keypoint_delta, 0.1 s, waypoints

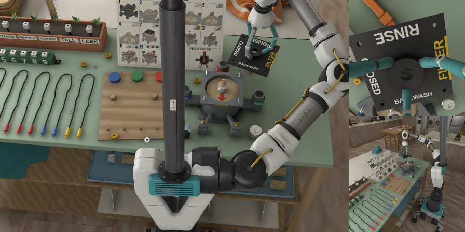R 263 1221 1136, 0 100 1, 38 1 -92, 45, tips 0 -29 198, 23 14 198, -27 16 199. Base. Camera 1411, -2 82 57, 100 2 0

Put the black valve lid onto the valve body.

R456484463526501489472500508t500523494i471485489m531480489 B500500500
